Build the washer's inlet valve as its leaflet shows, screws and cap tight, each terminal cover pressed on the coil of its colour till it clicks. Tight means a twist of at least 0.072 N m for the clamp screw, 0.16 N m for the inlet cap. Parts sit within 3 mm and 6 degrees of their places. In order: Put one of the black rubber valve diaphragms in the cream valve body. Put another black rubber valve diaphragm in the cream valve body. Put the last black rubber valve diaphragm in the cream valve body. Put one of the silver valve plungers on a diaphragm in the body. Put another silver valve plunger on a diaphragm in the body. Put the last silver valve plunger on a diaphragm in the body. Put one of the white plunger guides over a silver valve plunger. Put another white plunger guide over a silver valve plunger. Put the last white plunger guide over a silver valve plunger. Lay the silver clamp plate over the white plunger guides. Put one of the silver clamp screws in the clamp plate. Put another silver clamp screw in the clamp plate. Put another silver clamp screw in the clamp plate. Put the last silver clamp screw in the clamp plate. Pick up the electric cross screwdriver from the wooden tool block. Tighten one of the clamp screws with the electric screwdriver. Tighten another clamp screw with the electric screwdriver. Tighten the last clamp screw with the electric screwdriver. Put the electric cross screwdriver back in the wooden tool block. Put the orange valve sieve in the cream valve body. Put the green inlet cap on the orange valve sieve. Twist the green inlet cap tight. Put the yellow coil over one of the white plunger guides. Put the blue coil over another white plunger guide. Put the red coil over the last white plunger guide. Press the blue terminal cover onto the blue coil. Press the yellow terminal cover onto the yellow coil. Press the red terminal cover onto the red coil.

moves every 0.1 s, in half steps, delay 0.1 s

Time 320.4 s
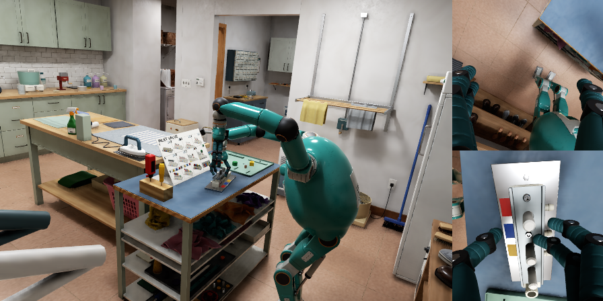C517 R503670689500600500406500534049t500458646i512534647m488515647e563608735 L499607577500600500503500600126t500575645i512426647m488426647e563561539

Rm500501504
hold
R501500498
R502498497m500504500
R502492497m500504498
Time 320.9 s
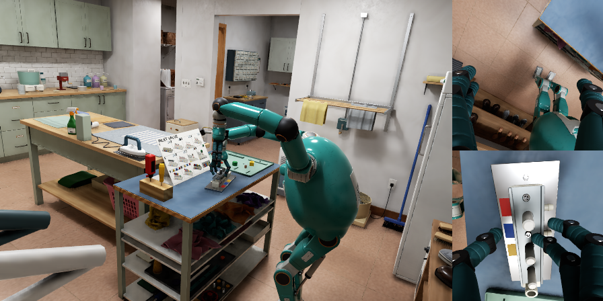C517 R503669689500600500406500534048t500458646i512534647m488513650e563608735 L499607577500600500503500600126t500575645i512426647m488426647e563561539

R501484498m500508498
R501478498t500501500m500502497
R500472500t500503500m500499499
R500468500t500504499m500497499
R500468500
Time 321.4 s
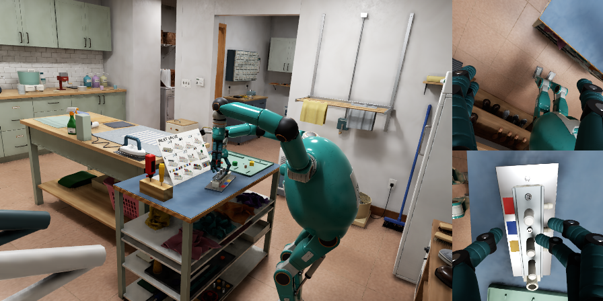C517 R504665689500600500406500534049t500459646i512534647m488517647e564606735 L499607577500600500503500600126t500575645i512426647m488426647e563561539

R501480498
Rt500501500m500499500
R500500500t500501500
hold
R504498508t500505500i500494500
R522490532500502500500t500512500i500487500m500501500
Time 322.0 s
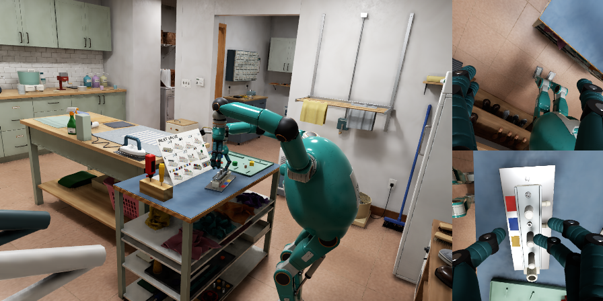C517 R504660689500600500406500534045t500462646i512534647m488515647e564604734 L499607577500600500503500600126t500575645i512426647m488426647e563561539

R541486563500504500500t500512500i500487500e539486563
R558492589500504500500t500512500i500487500e558486584
R567502603500506500500t500512500i500494500e573494592
R571508608498506499500t500506500i500495500e582498589
R570508610499506497500i500498500m500499500
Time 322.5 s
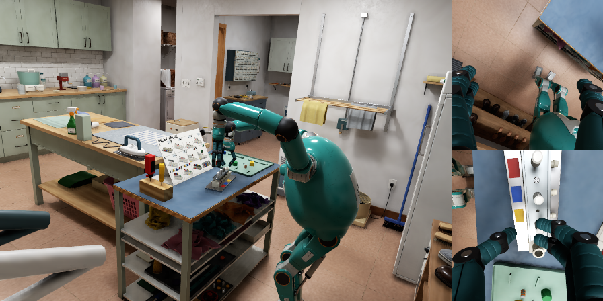C517 R515658707499600500407499537021t500479646i512518647m488516647e576602752 L499607577500600500503500600126t500575645i512426647m488426647e563561539

R568508608499506497500t500505498i500493498m500495498
R569508607501508498500t500502500i500499500m500499500
R571506608500508500500m500501500
R571506608500508500500
R570508610501508498500i500501500
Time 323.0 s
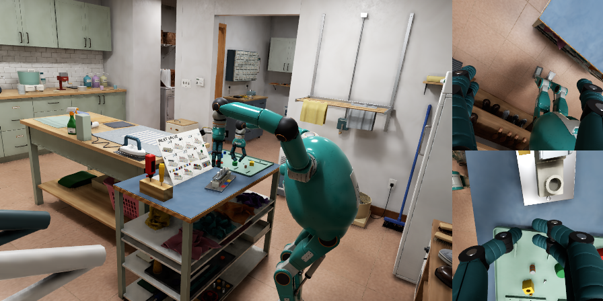C517 R534660736499600500410499543013t500484645i512514647m488514646e601602771 L499607577500600500503500600126t500575645i512426647m488426647e563561539

R570508610501508498500e594486526
R571508608498508499500e590484518
R569506607500508500500e589486513
R571508608501506498500e579488506
R570506610500506500500
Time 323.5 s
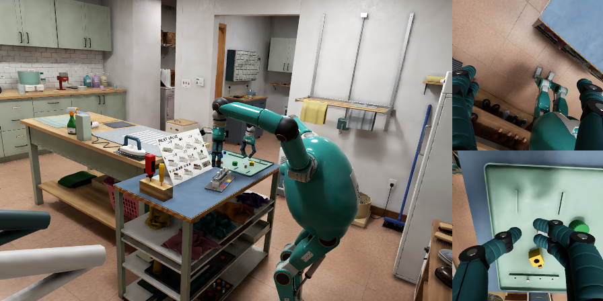C517 R551662763500600500413500549015t500483646i512515647m488515646e627599778 L499607577500600500503500600126t500575645i512426647m488426647e563561539

R571508608500508500500
R568506606
R564506598501506498500
R558508589
R548512575502504501500
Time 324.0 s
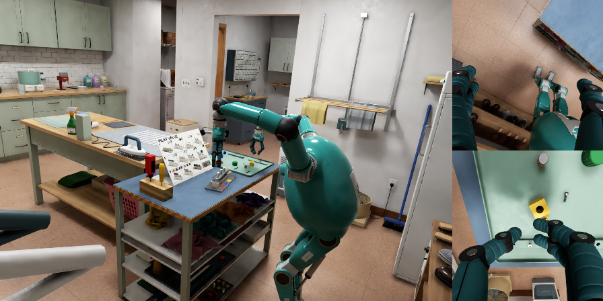C517 R571664794500600500416500554015t500483646i512515647m488515646e643596778 L499607577500600500503500600126t500575645i512426647m488426647e563561539

R538518558502504501500
R525528537
R512534518
R503522507
hold
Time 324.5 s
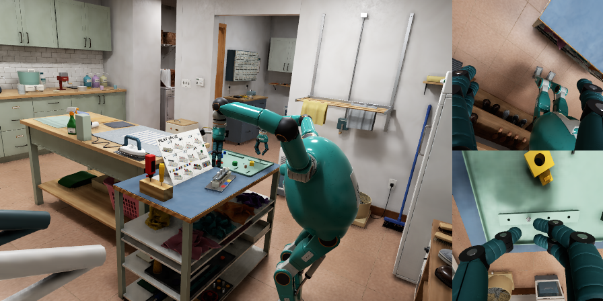C517 R579670808500600500417500556015t500483646i512515647m488515646e646597778 L499607577500600500503500600126t500575645i512426647m488426647e563561539

hold
R499504497
R498522496
R497540493498502499500
R496546495
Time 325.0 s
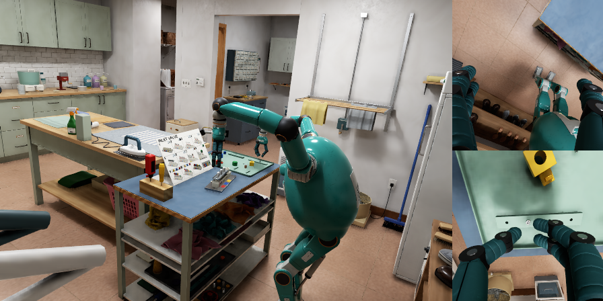C517 R579674808500600500417500556015t500483646i512515647m488515646e646597778 L499607577500600500503500600126t500575645i512426647m488426647e563561539

R497544498
R501536498
R500524500
R500514500
hold
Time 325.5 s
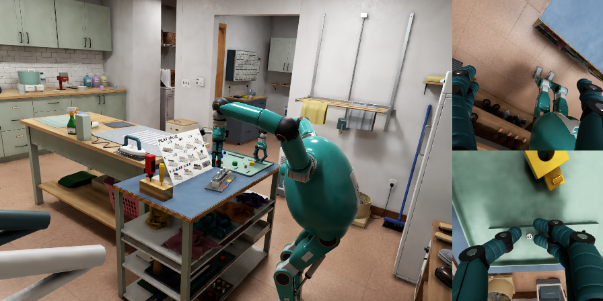C517 R578684807500600499418500557015t500483646i512515647m488515646e644601779 L499607577500600500503500600126t500575645i512426647m488426647e563561539

hold
hold
hold
R499500502
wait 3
Rt500508500i500515500m500495500
hold
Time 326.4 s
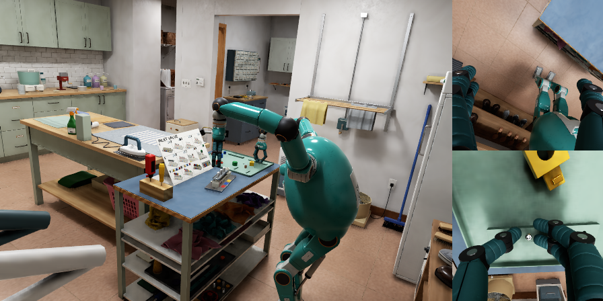C517 R578684807500600499418500557015t500483646i512515647m488515646e643601779 L499607577500600500503500600126t500575645i512426647m488426647e563561539

Ri500515500
Ri500509500
Rm500497500
Rt500502499m500495500
Rm500494499
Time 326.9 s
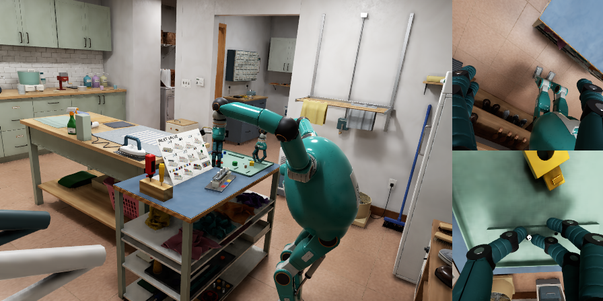C517 R578684807500600499418500557014t500490646i512533647m488511647e643601779 L499607577500600500503500600126t500575645i512426647m488426647e563561539

Rt500502498m500493498
Rt500503498m500493497
hold
hold
R502500501
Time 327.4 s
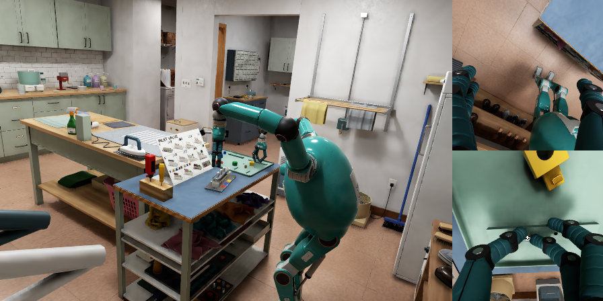C517 R578684807500600500418500557014t500490645i512534647m488509647e643601779 L499607577500600500503500600126t500575645i512426647m488426647e563561539

R503500502
R503500502
R503500502
hold
R502500501
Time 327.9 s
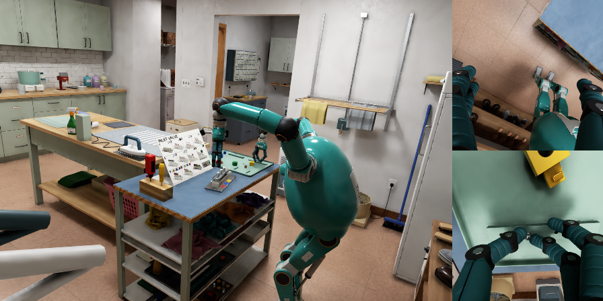C517 R579684808500600499418500557014t500490645i512534647m488509647e644601779 L499607577500600500503500600126t500575645i512426647m488426647e563561539

hold
hold
R500490500
R500478500
R500464500
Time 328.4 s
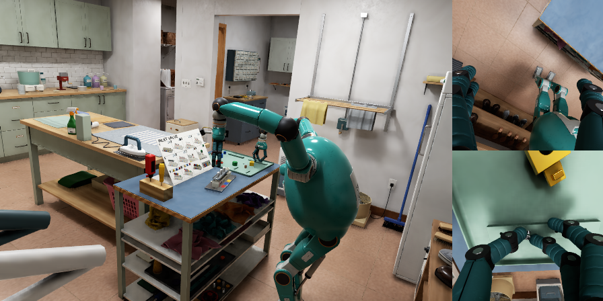C517 R579683808500600499418500557014t500490645i512534647m488509647e644601779 L499607577500600500503500600126t500575645i512426647m488426647e563561539

R500458500
R500470500
hold
hold
hold
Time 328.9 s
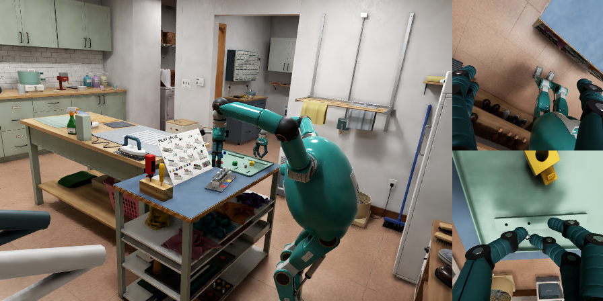C517 R579676808500600500418500557013t500491645i512534647m488509647e645599778 L499607577500600500503500600126t500575645i512426647m488426647e563561539

R490476486500498500500
R478456468
R459460440500496500500
R443476417499494502500e477496501
R433484404499494502500e464496502
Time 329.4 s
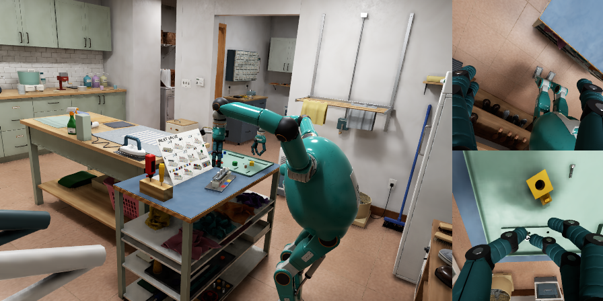C517 R573669799499600500416500555013t500491645i512534647m488509647e645597778 L499607577500600500503500600126t500575645i512426647m488426647e563561539

R430484400499494502500
R430486398499494502500
R430488398499492502500
R430488398499492502500
R430486398498492503500
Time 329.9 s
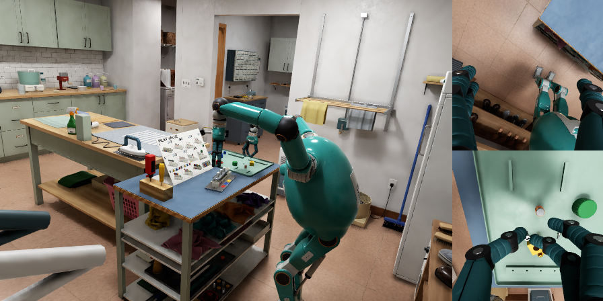C517 R555665771498600499413498549013t500491645i512534647m488509647e632598778 L499607577500600500503500600126t500575645i512426647m488426647e563561539

R430486400498492503500
R430486400498492503500e417506483
R430486398498492503500e414500477
R430486398498492503500
R432488399499492502500
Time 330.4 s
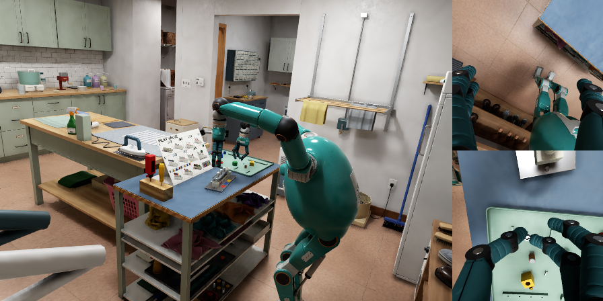C517 R536661744495600498410497543013t500491645i512534647m488509647e610601775 L499607577500600500503500600126t500575645i512426647m488426647e563561539

R430486400499492502500
R430486400498492503500
R432486402498494503500e416496442
R438488411501494503500
R444488420501494503500
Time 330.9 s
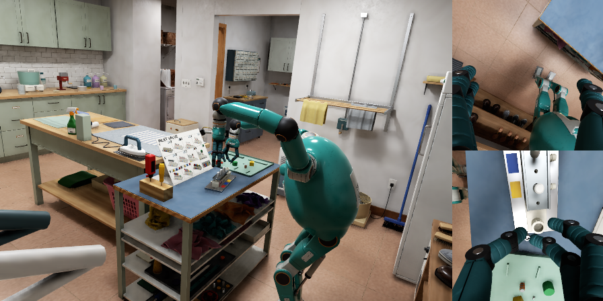C517 R518657717494600496407496537013t500491645i512534647m488509647e586602762 L499607577500600500503500600126t500575645i512426647m488426647e563561539

R453496431499496502500
R461502444499498502500
R473516462499498502500
R486524478
R496520492
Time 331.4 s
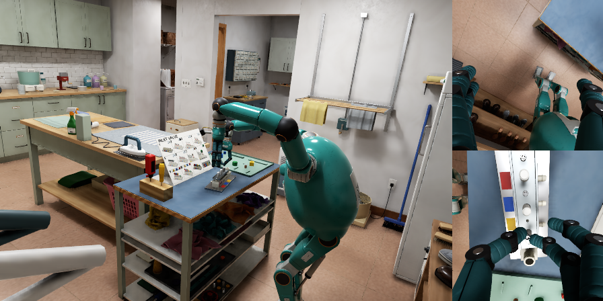C517 R508658701494600495406496534013t500491645i512534647m488509647e573603748 L499607577500600500503500600126t500575645i512426647m488426647e563561539

hold
hold
R500500500
R499502502
R499512502
R499520502
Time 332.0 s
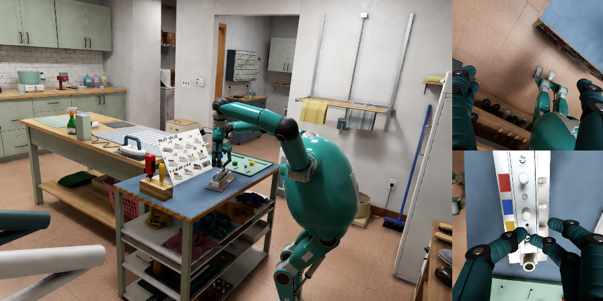C517 R507660701493600495406495534013t500491645i512534647m488509647e572604748 L499607577500600500503500600126t500575645i512426647m488426647e563561539

R499524502
R499520502
R500510500
hold
hold
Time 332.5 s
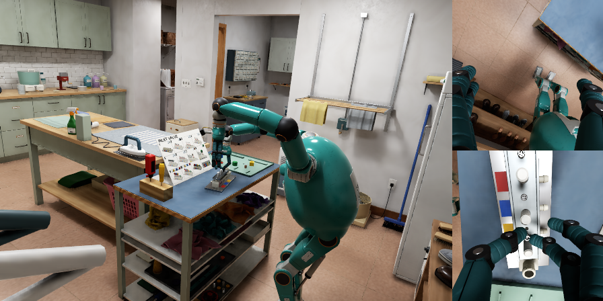C517 R507665701493600495406495534013t500491645i512534647m488509647e572607748 L499607577500600500503500600126t500575645i512426647m488426647e563561539

hold
R498506499e500498500
R498512499e500498500
R499512502
R499510502
R500510500
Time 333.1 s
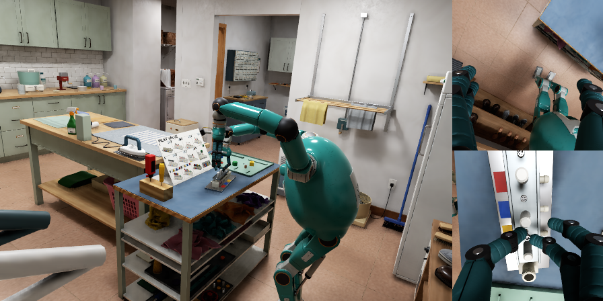C517 R507667701493600495406495534013t500491645i512534647m488509647e572607748 L499607577500600500503500600126t500575645i512426647m488426647e563561539

R501508498
hold
hold
hold
R499504502
R499506502
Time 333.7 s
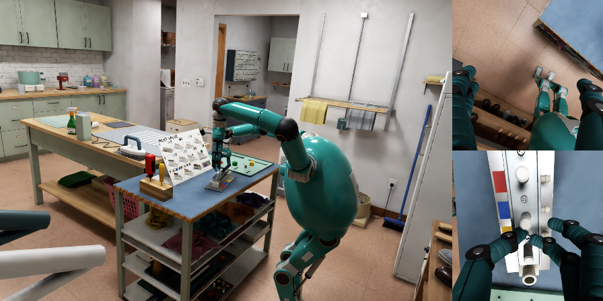C517 R507668701493600495406495534013t500491645i512534647m488509647e572608748 L499607577500600500503500600126t500575645i512426647m488426647e563561539

hold
hold
hold
R501502498
R500504500
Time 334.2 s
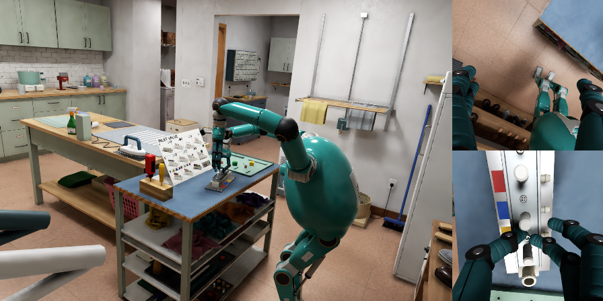C517 R507669701493600495406495534013t500491645i512534647m488509647e572608748 L499607577500600500503500600126t500575645i512426647m488426647e563561539

hold
hold
hold
hold
hold
hold
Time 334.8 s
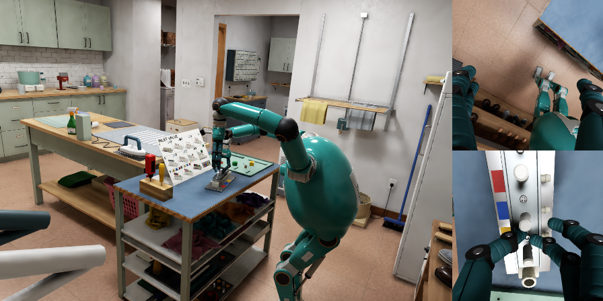C517 R507670701493600495406495534013t500491645i512534647m488509647e572608748 L499607577500600500503500600126t500575645i512426647m488426647e563561539

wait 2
Rt500497500m500505500
Rt500496500m500508500
Rt500495500m500510500
R500500500m500510501
Rt500498500m500509502
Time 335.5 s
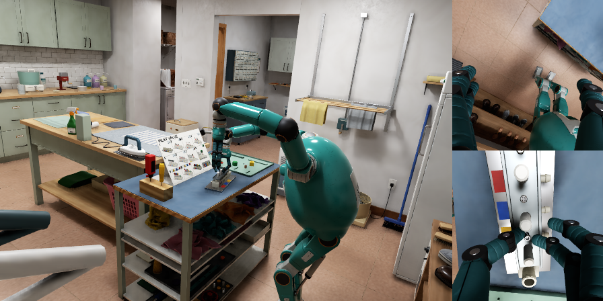C517 R507669701493600495406495534019t500487645i512534647m488513646e572608748 L499607577500600500503500600126t500575645i512426647m488426647e563561539

Rt500501500m500506503
Rt500503501m500502504
Rt500505502m500496503
Rt500505501m500494502
Rt500502500m500493500
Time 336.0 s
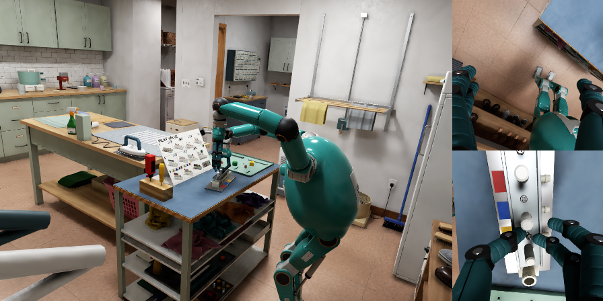C517 R507669701493600495406495534015t500491646i512534647m488513648e572608748 L499607577500600500503500600126t500575645i512426647m488426647e563561539

Rt500499499m500495499
Rt500496498m500497497
Rt500495497m500502497
R500500500t500495498m500508498
R500496500t500498500
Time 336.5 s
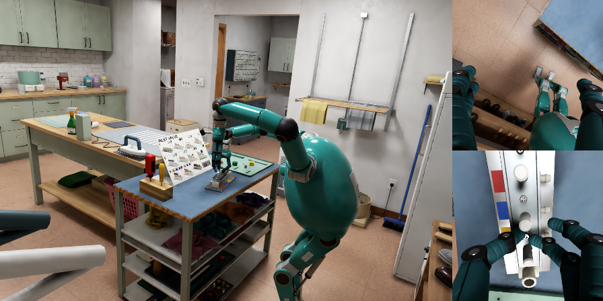C517 R507670701493600495406495534017t500487643i512534647m488509646e571608748 L499607577500600500503500600126t500575645i512426647m488426647e563561539

R500490500t500501502m500503501
R500482500
hold
hold
R500500500m500499500
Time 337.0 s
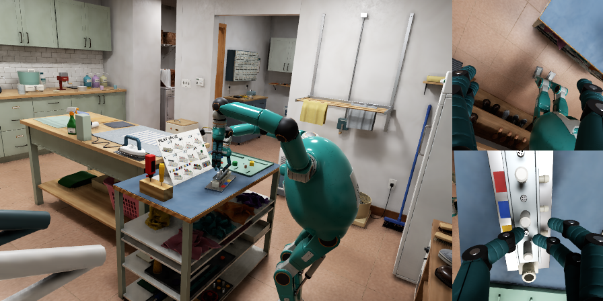C517 R507667701493600495406495534019t500487645i512534647m488514646e572607748 L499607577500600500503500600126t500575645i512426647m488426647e563561539

R500488500t500497500i500493499m500501500
R501462503i500488499
R510448521i500488500
R527464560i500489500
R543490596501500498500t500502500i500501500m500499500
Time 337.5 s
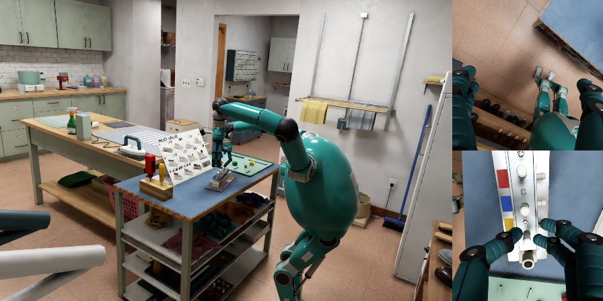C517 R508659704493600495406495534017t500485645i512523646m488514646e573604749 L499607577500600500503500600126t500575645i512426647m488426647e563561539

R550508613501500496500t500510496i500496498m500492497e571496566
R551516616t500499500i500495500m500501500
R551516616502500497500i500496501m500502501
R552518614i500497501
R551516616502502497500t500498501i500497500
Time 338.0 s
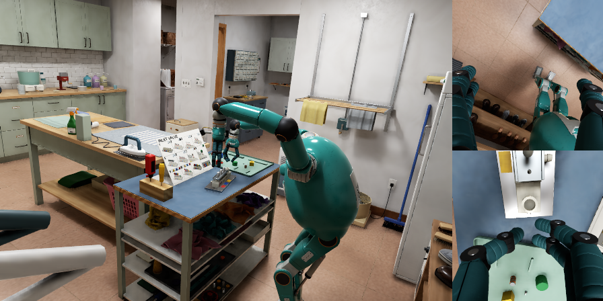C517 R521662735495600497406497534013t500485645i512517647m488514646e591604766 L499607577500600500503500600126t500575645i512426647m488426647e563561539

R551518616
R551518616502500497500e565496528
R551516616502500497500e562496523
R551516616502500497500e555498519
R549516612e549498514
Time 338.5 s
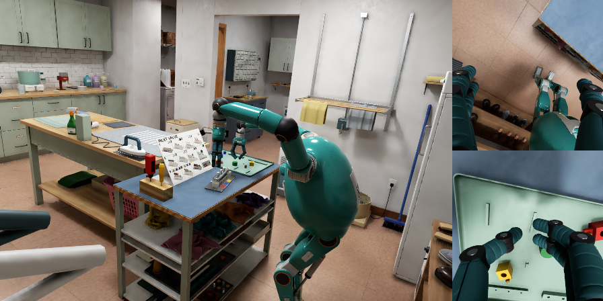C517 R535666766498600498406498535013t500484645i512515646m488514647e609604775 L499607577500600500503500600126t500575645i512426647m488426647e563561539

R546514602502502497500
R541514592
R536520578
R527524560503500499500
R515532535
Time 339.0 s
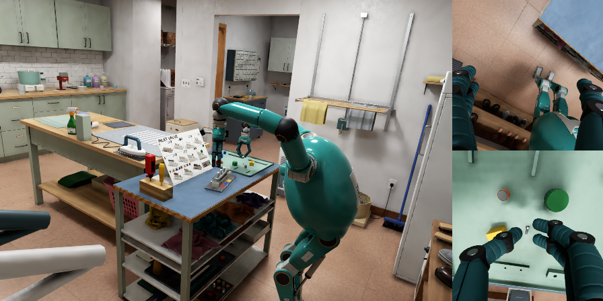C517 R546671791500600499406500535013t500484645i512515646m488514647e619605778 L499607577500600500503500600126t500575645i512426647m488426647e563561539

R507530517
R503518507
hold
hold
hold
Rt500494502i500506502m500506502
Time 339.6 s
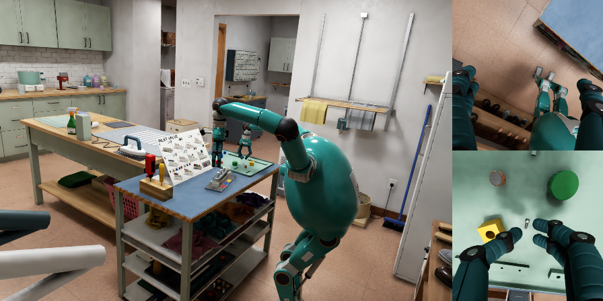C517 R547676795500600500406500535013t500484645i512515646m488514647e620607778 L499607577500600500503500600126t500575645i512426647m488426647e563561539

Rt500477506i500523505m500524505
Rt500460505i500543504m500539504
Rt500449498i500548499m500550498
Ri500537495m500538495
Rt500479494
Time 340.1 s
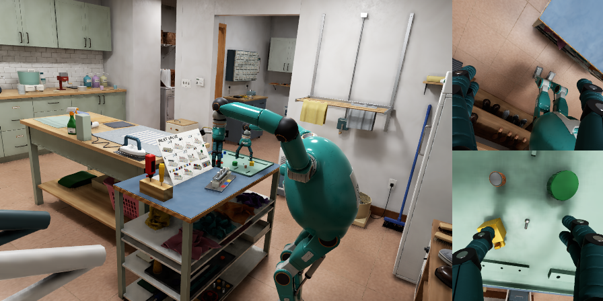C517 R547676795500600500406500535106t500437650i512561651m488560651e620607778 L499607577500600500503500600126t500575645i512426647m488426647e563561539

hold
hold
Rt500502499i500499499m500499499
Rt500511500i500490500m500490500
Rt500512500i500489500m500489500
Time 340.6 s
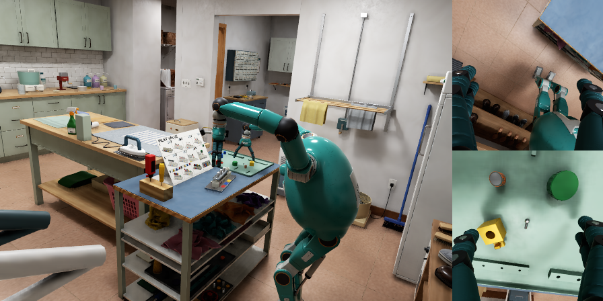C517 R547676795500600500406500535126t500426646i512573647m488573647e620607778 L499607577500600500503500600126t500575645i512426647m488426647e563561539

Rt500511500i500489500m500490500
Rt500508499i500490499m500490499
Rt500506499i500490499m500490499
Rt500505500i500489500m500490500
Rt500506500i500488498m500488499
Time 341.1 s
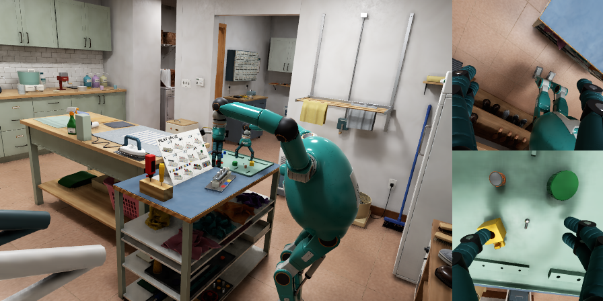C517 R547676795500600500406500535095t500442645i512555647m488555647e620607778 L499607577500600500503500600126t500575645i512426647m488426647e563561539

Rt500507500i500487494m500488495
Rt500508500i500487488m500488490
Rt500509499i500488487m500487486
Rt500509495i500489490m500489489
Rt500509492i500490496m500490494
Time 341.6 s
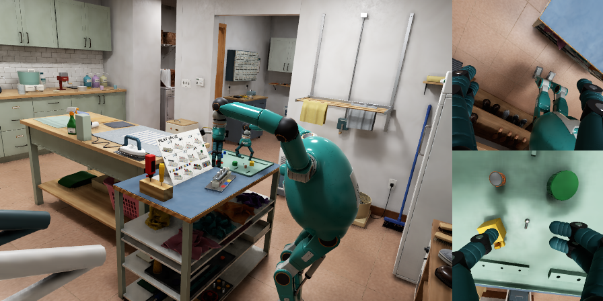C517 R547676795500600500406500535061t500454645i512532633m488533634e620607778 L499607577500600500503500600126t500575645i512426647m488426647e563561539

Rt500509489i500491499m500491498
Rt500511488i500487499m500487499
Rt500510492i500494499m500489499
Rt500507497i500495500m500495500
Rt500506499i500496500m500497500
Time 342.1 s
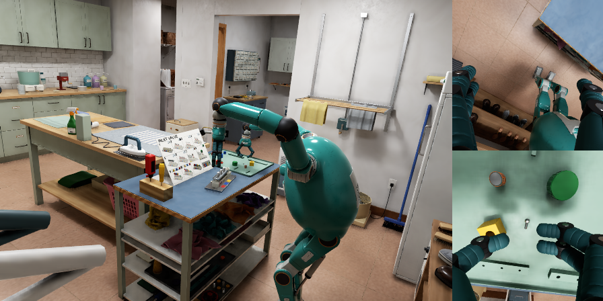C517 R547676795500600500406500535030t500471630i512518630m488517630e620607778 L499607577500600500503500600126t500575645i512426647m488426647e563561539

Rt500505500m500498500
Rt500508500
hold
Rt500506500
Rt500505500
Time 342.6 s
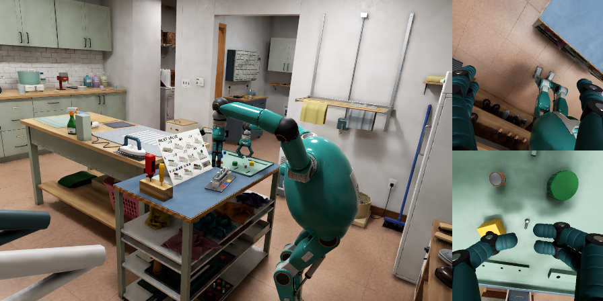C517 R547676795500600500406500535017t500480630i512515631m488515630e620607778 L499607577500600500503500600126t500575645i512426647m488426647e563561539

Rt500502498i500497499m500497499
Rt500501500i500501500m500500501
Rt500501500i500501500
Rm500501501
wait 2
R498514499500518500500
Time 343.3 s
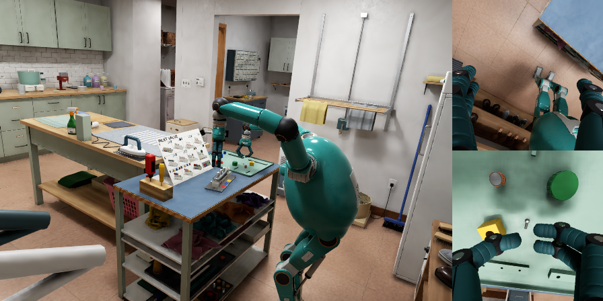C517 R547676795500600500406500535013t500484629i512515630m488514631e620607778 L499607577500600500503500600126t500575645i512426647m488426647e563561539

R498528499500536500500
R498536499500546500500
R498536499500548500500
R498534499500538500500
R500534500500526500500
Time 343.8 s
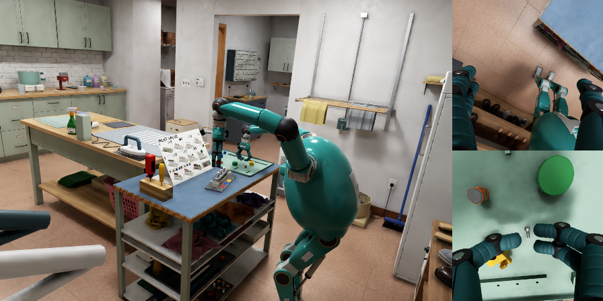C517 R547684795500600500424500565013t500484629i512515630m488514631e619610778 L499607577500600500503500600126t500575645i512426647m488426647e563561539

R500530500500514500500e496508499
R500526500e494502498
R500514500
hold
hold
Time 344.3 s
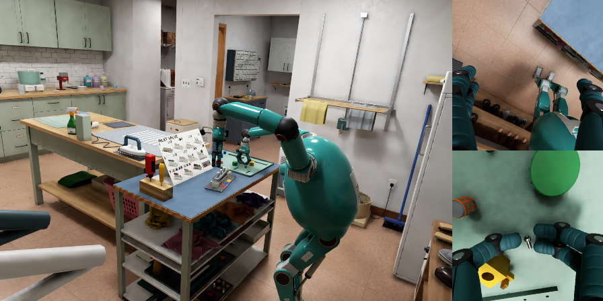C517 R547690795500600500430500571013t500484629i512515630m488514631e617612778 L499607577500600500503500600126t500575645i512426647m488426647e563561539

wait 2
R500500500
R500502500
hold
R500502500
R500502500
R500504500
hold
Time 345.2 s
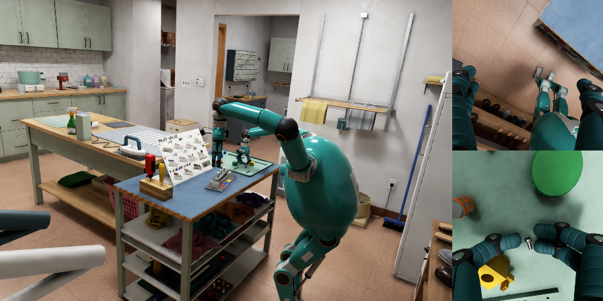C517 R547690795500600500430500571013t500484629i512515630m488514631e617612778 L499607577500600500503500600126t500575645i512426647m488426647e563561539

hold
R500500500m500501500
R500498500
R498498503
R497498505
R494500505
R494500505
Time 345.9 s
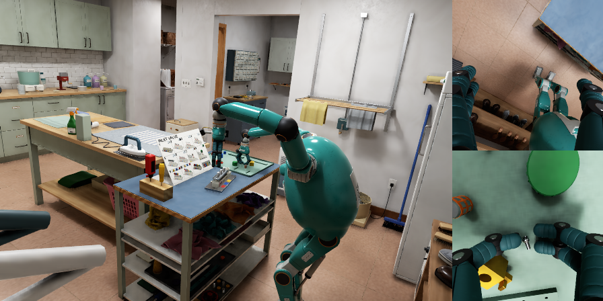C517 R546690795500600500430500571013t500484629i512515630m488515631e617612778 L499607577500600500503500600126t500575645i512426647m488426647e563561539

R495500507
R495500507
R495500507
R494498508
R494498508
